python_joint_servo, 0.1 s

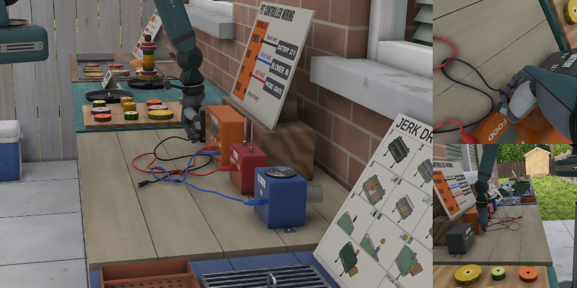R joints 16 64 95 14 -91, 530 -170 34, -6 -61 -79, 27 75 -60, 1, tips 18 35 106, 19 56 108, 7 45 63. Torso joints 788. Base. Camera -503 -1612 514, 58 77 -26, 80 -60 1
arm.servo_j([0.280, 1.118, 1.654, 0.246, -1.597])
arm.gripper.move(0.001)
arm.move_thumb(0.018, 0.035, 0.106)
arm.move_index(0.019, 0.056, 0.108)
arm.move_middle(0.007, 0.045, 0.063)
torso.move(0.788)
base.move(0.000, 0.000, 0.000)

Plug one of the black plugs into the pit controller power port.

arm.servo_j([0.281, 1.123, 1.641, 0.253, -1.597])
arm.gripper.move(0.000)
arm.move_thumb(0.019, 0.044, 0.102)
arm.move_index(0.020, 0.047, 0.103)
